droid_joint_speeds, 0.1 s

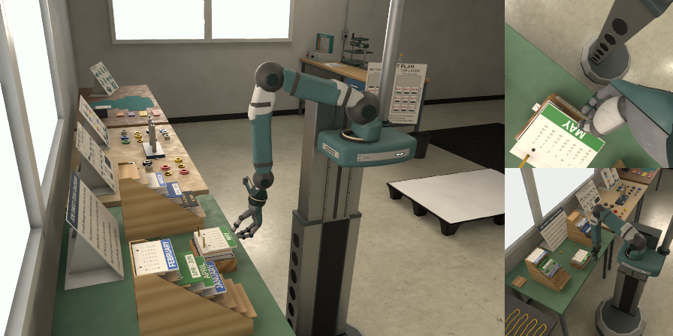R joints 102 66 118 -18 172, -38 -413 929, -8 -77 -64, 2 64 -77, 15, tips 15 32 124, 21 62 126, 4 62 125. Torso joints 918. Base. Camera 1253 -830 1750, -87 32 -38, 33 94 2

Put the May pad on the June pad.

[0.00, 0.02, -0.03, 0.01, 0.00, 0.85, 0.000, 0.000, 0.000, 0.000, 0.000, 0.000, 0.000, 0.000, 0.000, 0.000, 0.000, 0.000, 0.00]
